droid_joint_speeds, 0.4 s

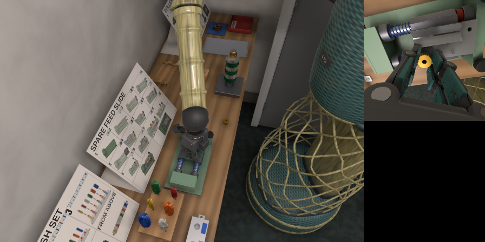R joints 106 6 50 102 -80 -51 -44, 635 119 99, 0 0 -100, -76 -66 0, 22. Torso joints 766. Base. Camera 694 617 1021, -2 -58 -82, -99 11 -5

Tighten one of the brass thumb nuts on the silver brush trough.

[0.10, -0.09, -0.13, 0.00, 0.12, 0.15, 1.88, 0.88, 0.000, 0.000, 0.000, 0.000]
